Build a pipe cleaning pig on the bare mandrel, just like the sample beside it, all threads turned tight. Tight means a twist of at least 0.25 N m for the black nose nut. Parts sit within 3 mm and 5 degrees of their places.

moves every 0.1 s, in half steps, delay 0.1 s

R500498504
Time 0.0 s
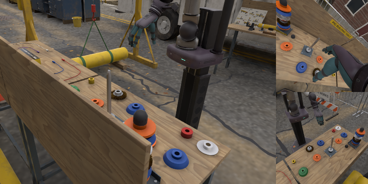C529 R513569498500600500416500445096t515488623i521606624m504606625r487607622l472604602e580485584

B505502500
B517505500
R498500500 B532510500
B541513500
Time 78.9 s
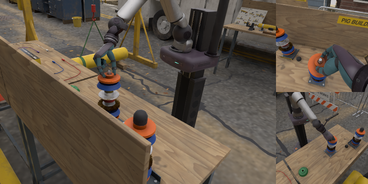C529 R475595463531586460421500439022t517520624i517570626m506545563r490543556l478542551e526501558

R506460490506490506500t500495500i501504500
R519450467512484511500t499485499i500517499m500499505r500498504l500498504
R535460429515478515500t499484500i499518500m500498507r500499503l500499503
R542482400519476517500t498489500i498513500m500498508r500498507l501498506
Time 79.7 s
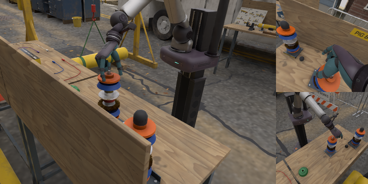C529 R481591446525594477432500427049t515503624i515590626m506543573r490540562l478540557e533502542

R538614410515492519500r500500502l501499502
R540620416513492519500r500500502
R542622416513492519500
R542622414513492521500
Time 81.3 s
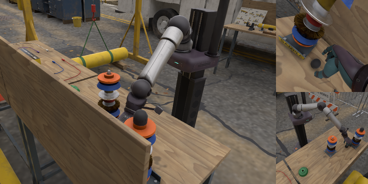C529 R497647408500600500441500419049t515503624i515590626m506544574r490540565l479539559e550548496

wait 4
R500526502t500512500i500490500
R500552502498500500500
R500558504t500511500i500490500
R500542504t500510500i500489500
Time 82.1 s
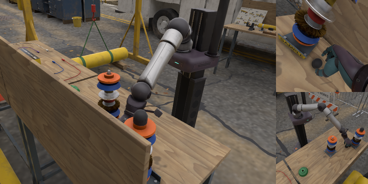C529 R497652408500600500441500419034t515513625i515581626m506544574r490540565l479539559e549550495

Rt500509500i500488500
Rt500509500i500493500
Rt501503499i501493498
Rt502517496i503479494m500500498r500500498l500501498
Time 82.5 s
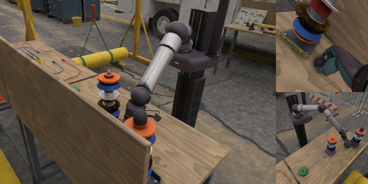C529 R497656408500600500441500419023t515520625i515573626m506544574r490540565l479539559e549553494

Rt503529490i505467488m500500497r500500497l501500497
R500496502t503535488i505466487m500500497l501500497
R500482504t503536488i503465486m500500497r500500497l501500497
R498464508500496500500t505534488i502465485m500500497r500500497
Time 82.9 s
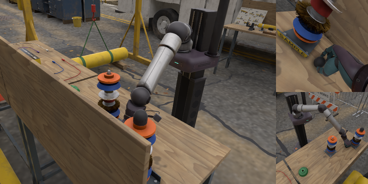C529 R496656408500600500441500419020t514522624i516570625m506544571r490540563l479539556e549554494

R491434522500488500500t505535488m500500497l500500498
R482408539500480500500t504534488i506466487m500500497r500500497l500500498
R474390555500468498500
R469384565500458498500t503533489m500500497r499501498l500501498
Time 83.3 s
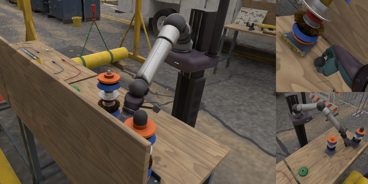C529 R494644412500600500448500414020t516522624i515570625m507544566r491540559l479539553e543541500

R469384563500452500500e401410600
R473386557500448500500e407428600
R478388549500446500500t503531490i505468488m500501498r500501499l500501499e420446593
R480392543500446500500
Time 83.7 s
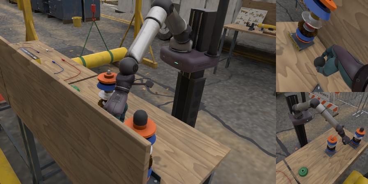C529 R490629420500600500469500405020t516522624i515570625m507544564r490541558l479540552e531530512

R480398539498446500500t502530491i505469489r500501499l500501499
R478402537498448500500t502529491i506470489r500501499l500501499
R478404535498448498500t501528491
R476406537500448498500
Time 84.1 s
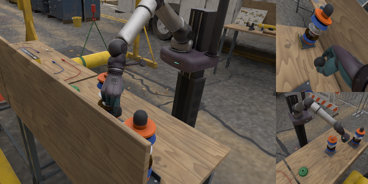C529 R487613426499600500497500400021t516522624i517570625m507545563r490542556l478542551e521524525

R476410539500448498500t504531490i500467487r500501499
R476412543500448500500t508533488i497465485
R476416549500448500500t510534488
R476420553500448500500t506534488i506466486
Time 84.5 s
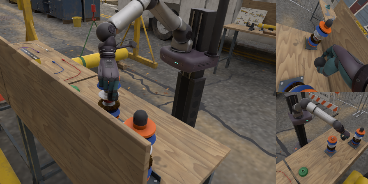C529 R483600431500600500525500403021t515521624i515570625m507545563r490543556l478542551e515524532

R475424559500448500500
R477430563500448498500
R479436569500448498500
R481444573500450498500
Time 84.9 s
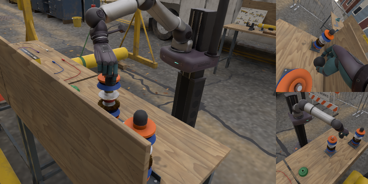C529 R479587441500600499554500416021t517522624i517570625m507545563r490543556l478542551e510526536

R482456579500450500500
R486468581500450500500
R490482584500450500500
R496494580502452500500
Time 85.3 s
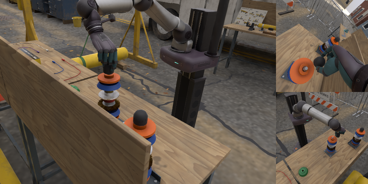C529 R476582451500600499572500431021t517522624i517570625m507545563r490543556l478542551e508527538

R501504566502462500500
R504506548502472500500
R505506532500482498500
hold
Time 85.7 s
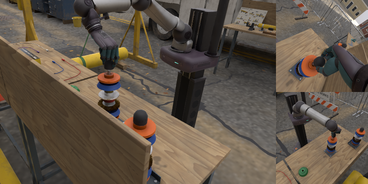C529 R476582461500600500585500448021t517522624i517570625m507545563r490543556l478542551e506527541

R501502512
R502500506
hold
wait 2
R498506500
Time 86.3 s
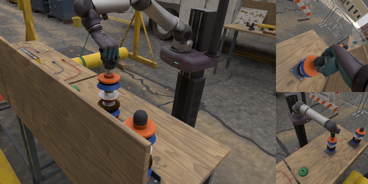C529 R476583462501600500586499450021t517522624i517570625m507545563r490543556l478542551e506528542

R496514496
R496522496
R498524498
R500522502
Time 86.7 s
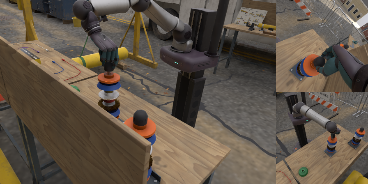C529 R476585461501600499586499450021t517522624i517570625m507545563r490543556l478542551e505529541

R502516504500506502500
R500508504500542502500
R500502502500584502500
R498502502500616500500
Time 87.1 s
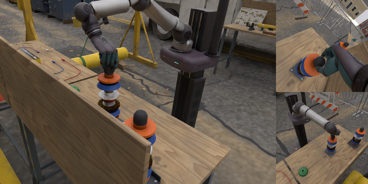C529 R476587461500600500581500441021t517521624i518570625m507545563r490543556l478542551e505528542

R498502504500632500500
R498504504500638500500
R498504506500642500500
R498504506500640500500t504536487
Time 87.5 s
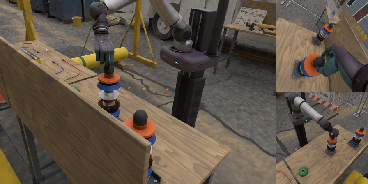C529 R475587462501600501515501401021t517521624i518569625m507545563r490543556l478542551e518508555

R498504506500638502500
R498504506500628502500
R500504506500620502500
R500504506500614502500
